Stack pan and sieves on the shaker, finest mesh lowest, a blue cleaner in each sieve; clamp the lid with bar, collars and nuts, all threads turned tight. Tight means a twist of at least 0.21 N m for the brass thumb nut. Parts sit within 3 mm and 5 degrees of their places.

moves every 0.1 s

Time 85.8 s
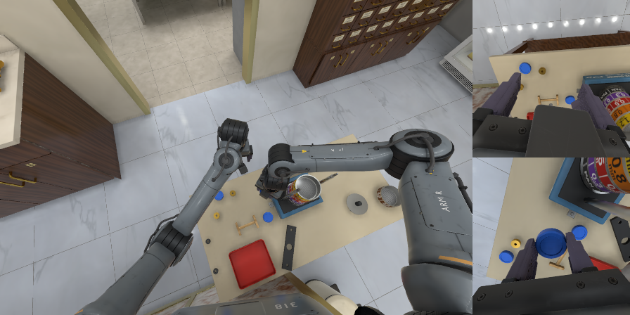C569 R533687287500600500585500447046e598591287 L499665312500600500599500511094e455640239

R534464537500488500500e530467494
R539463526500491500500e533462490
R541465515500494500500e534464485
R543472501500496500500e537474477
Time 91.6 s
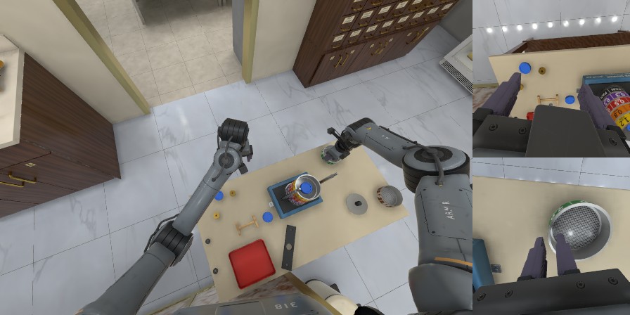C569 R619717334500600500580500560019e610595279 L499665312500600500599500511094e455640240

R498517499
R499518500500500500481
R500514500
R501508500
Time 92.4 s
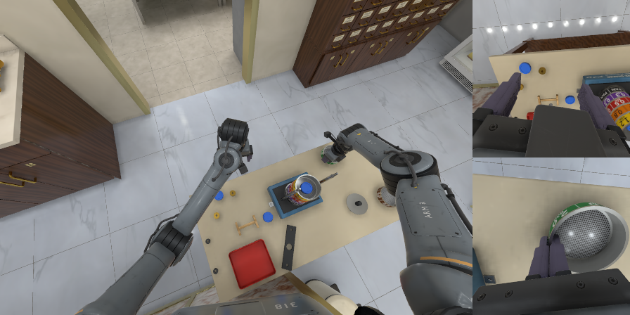C569 R619724333500600500580500560005e603603279 L499665312500600500599500511094e455640240

R499488500500501500500
R492479499500505500500
R483470497500509500500
R473462495500514500500
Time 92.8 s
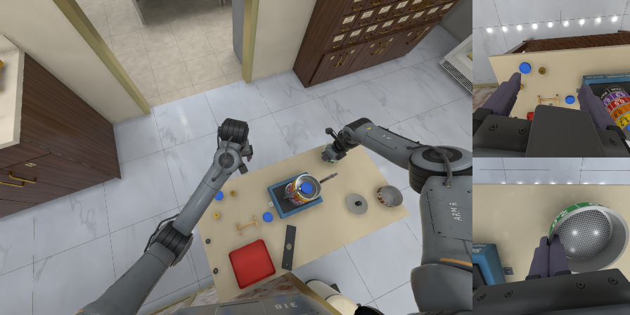C569 R613713332500600500586500551005e612594278 L499665312500600500599500511094e455640240

R465457493500519500500e524469494
R459455493500522500500e518471494
R458454493499523500500
R458454494499524500500
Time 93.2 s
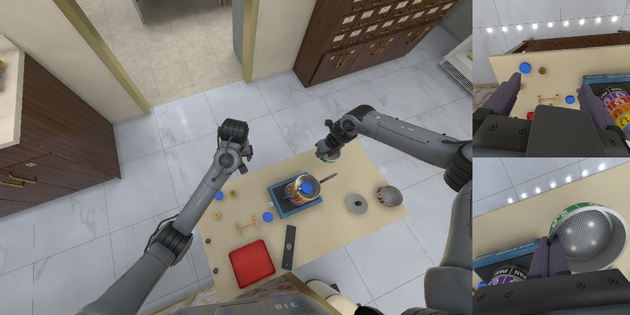C569 R595693329501600500598499519005e621581275 L499665312500600500599500511094e455640240

R458454494500526500500
R458455492500527500500
R458458489499529500500
R458464483499531500500
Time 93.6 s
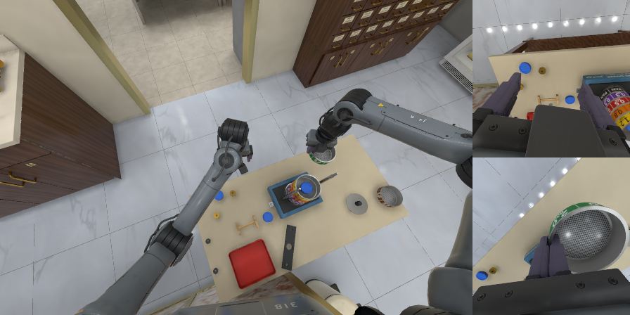C569 R577674325501600500597500476005e622576275 L499665312500600500599500511094e455640240

R460469476499532500500e497490504
R466477468500531500500e498487503
R473485463500530500500e499486502
R484494460499527501500e503489498
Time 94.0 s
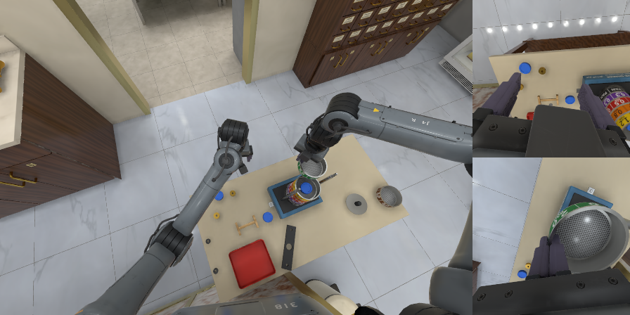C569 R563665310501600501576500435005e621571276 L499666312500600500599500511094e455640239

R495501461499522501500e509496492
R503507467499516500500e510504490
R506511476499511500500
R505512487
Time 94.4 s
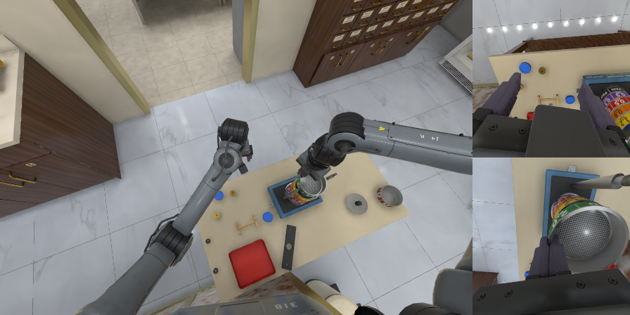C569 R564668298500600500560500420005e626571272 L499665312500600500599500511094e455640240

R503511495500502500500
R501507499
hold
hold
hold
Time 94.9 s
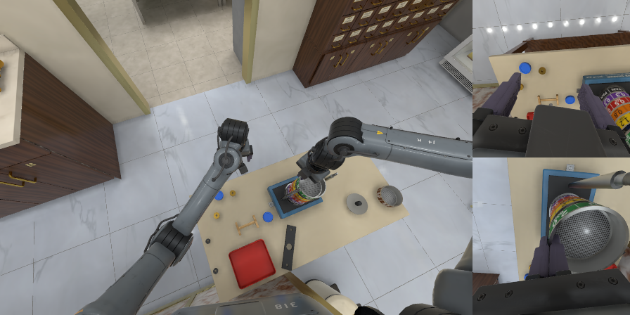C569 R565670297500600500559500419005e627572271 L499665312500600500599500511094e455640240

hold
hold
R499499501
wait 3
R501501500499500500500
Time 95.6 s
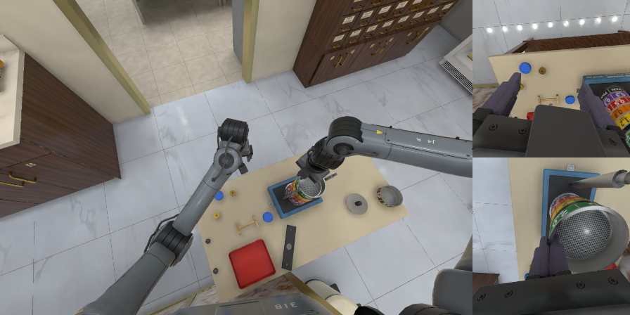C569 R564670297500600500559500419005e626572271 L499665312500600500599500511094e455640240

R501503499
R501505499
R501506500
R500506500
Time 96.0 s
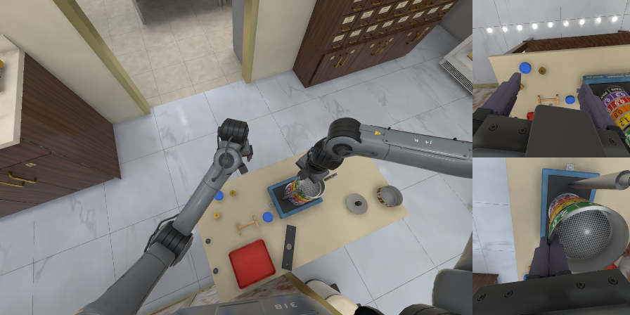C569 R565672297500600499559500419005e626573271 L499665312500600500599500511094e455640240

R500505500
R500503500
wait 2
R500500500500500500511
hold
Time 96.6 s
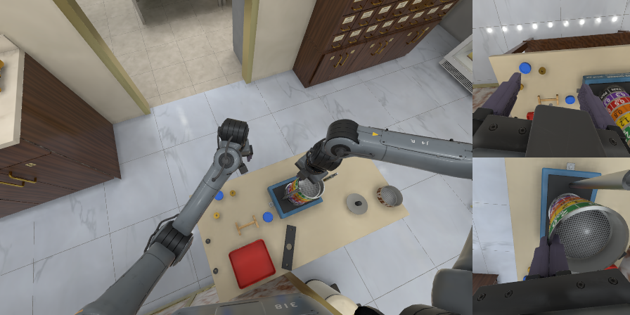C569 R565674297500600500559500419005e626574271 L499665312500600500599500511094e455640240

hold
hold
hold
hold
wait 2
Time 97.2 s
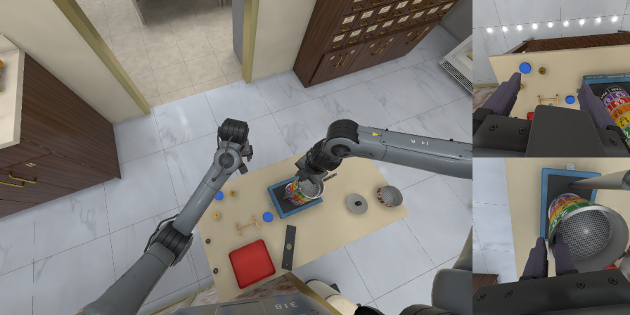C569 R565674297500600499559500419016e626574271 L499665312500600500599500511094e455640240

R500493500 L493501503500498500500
R500486500 L483501508500496500500
R498481501 L470502514500493500500
R496479501500499500540 L459503517500490500500
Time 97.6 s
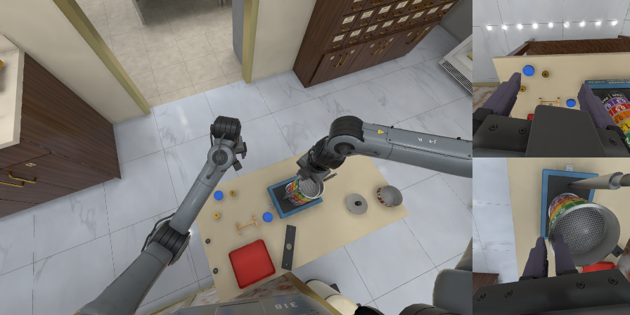C569 R565669297500600499559500419016e627572271 L492666315500600500599500517094e452640240

R485481503500498500540e490488511 L453503517500488500500
R472488504500496500540e477485523 L452503515500488500500
R457498505500494500540e465492531 L452503513500489500500
R447508503500493500534e454503535 L451503511500489500500
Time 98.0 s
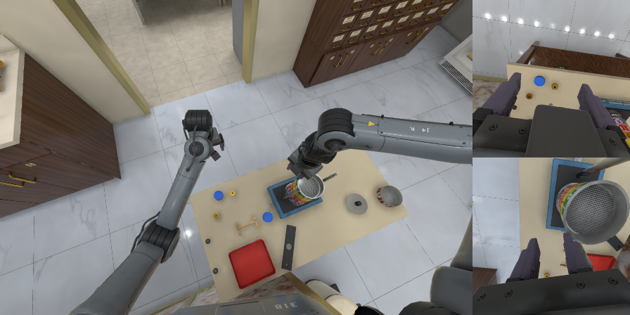C569 R553663299500600500564500423046e618567279 L471667322501600500594499534094e445640241

R444521499500492500500e448514533 L450503508500489501500
R444531495500491500500e446521528 L451503506500489501500
R447538492500491500500e446525522 L451503504500489500500
R450541490500491500500 L451503502500488500500
